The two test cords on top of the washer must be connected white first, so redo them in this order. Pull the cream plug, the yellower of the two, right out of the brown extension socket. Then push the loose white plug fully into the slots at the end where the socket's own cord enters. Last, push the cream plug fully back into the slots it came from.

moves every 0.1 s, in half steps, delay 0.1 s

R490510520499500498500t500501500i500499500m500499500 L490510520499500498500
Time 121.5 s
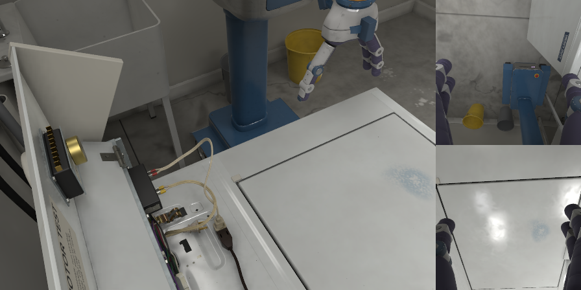C546 R544609383499600501590500543126t500425646i512574647m488574647e508565458 L646609432499600501410500457126t500575645i512426647m488426647e609565507

R484504515t500512500i500488500m500488500
R470502510
R469506508t500510499i500490499m500490499
Rt500507499i500490499m500490499
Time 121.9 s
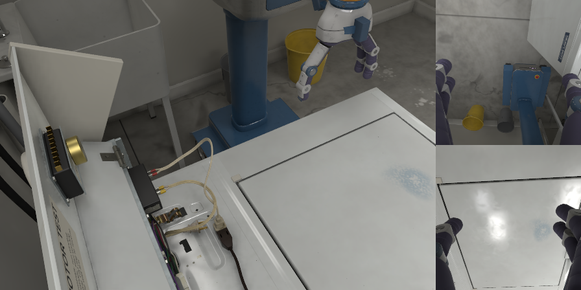C546 R541609382501600500590500543109t500436646i512562647m488562647e506563459 L645609432500600500410500457126t500575645i512426647m488426647e608563508

Rt500506500i500489500m500489500
Rt500506500i500488500m500488500
Rt500506500i500488500m500488500
Rt500507500i500488500m500488500
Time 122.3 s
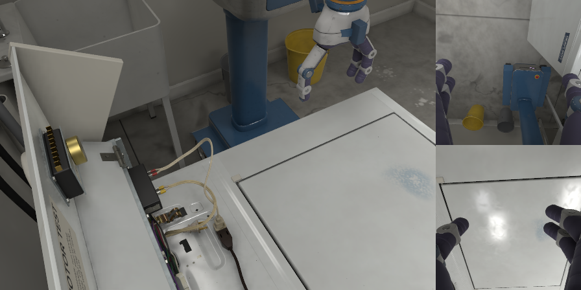C546 R541609382500600500590500543089t500444646i512550647m488550647e505563458 L646609432500600500410500457126t500575645i512426647m488426647e609563508

R490508517t500508500i500488500m500488500
R491510514500502500500t500509500i500488500m500488500
R493514510499506498500t500509500i500488500m500488500
R495520504496514495500t500509500i500494500m500494500
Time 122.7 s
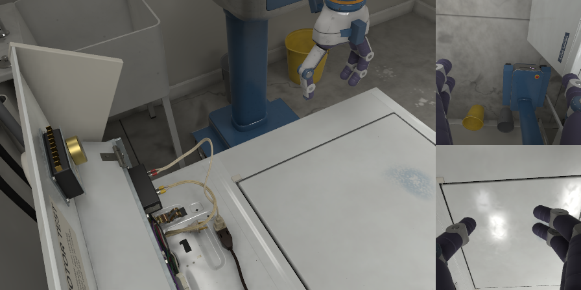C546 R541609381501600500590500543069t500452646i512537647m488537647e505563458 L645609432500600500410500457126t500575645i512426647m488426647e609563508

R496528495494522492500t500509500i500495500m500495500
R499534486493530488500t500511500i500496500m500496500
R500538477491538482500t500512500
R503542468490548477500t500508499i500492499m500492499
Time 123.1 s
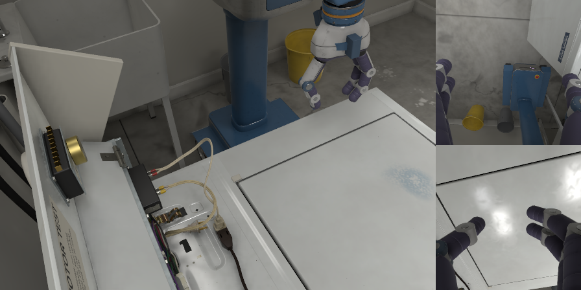C546 R542614376507600495596494526047t500465646i512529647m488529647e504564458 L645609432500600500410500457126t500575645i512426647m488426647e609563508

R501540462490556473500t500502500i500499500m500499500
R503540458488564467500t500502500
R500540453489572461500
R497540455492576459500
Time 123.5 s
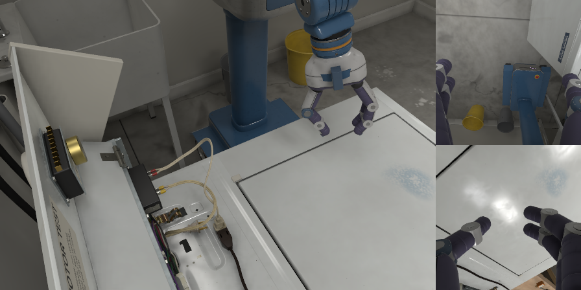C546 R544623365523596481596475486039t500471645i512526647m488526647e500563456 L645609432500600500410500457126t500575645i512426647m488426647e609563508

R489544456495584454500
R485544459497586450500
R476540465499588446500
R467538472501590442500
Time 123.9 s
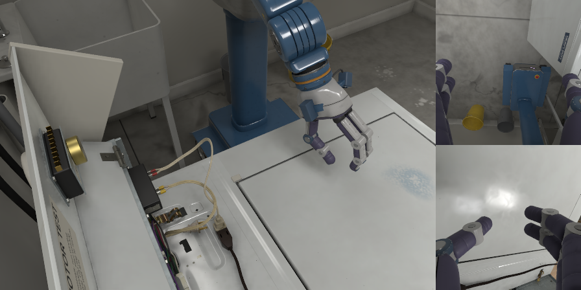C546 R543632355536585461558447438038t500472645i512527647m488527647e493561456 L645609432500600500410500457126t500575645i512426647m488426647e609563508

R458536481502592439500
R449532488503592438500
R440528497502590436500
R434522505502586436500
